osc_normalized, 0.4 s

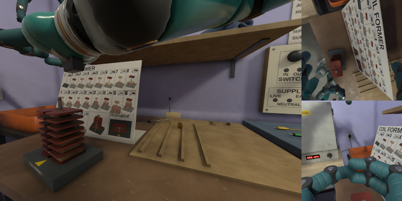R 414 201 253, 55 83 -2, 83 -56 -2, 0, tips 0 -7 129, 12 3 130, -12 3 130. L 562 292 399, 14 -5 -99, 75 -64 14, 126, tips 0 75 145, 12 -74 147, -12 -74 147. Base. Head -3 6. Camera 183 -5 181, 99 -6 -10, -6 -100 0

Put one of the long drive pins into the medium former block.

[0.130, 0.107, -0.051, 0.000, 0.000, 0.000, 1.00, 0.000, 0.000, 0.000, 0.000, 0.000, 0.000, 0.000, 0.000, 0.000, 0.000, 0.000, 0.000, 0.000, 0.000, 0.000, -1.00, 0.000, 0.000, 0.000, 0.000, 0.000, 0.000, 0.000, 0.000, 0.000, 0.000, 0.000, 0.000, 0.000, 0.000]
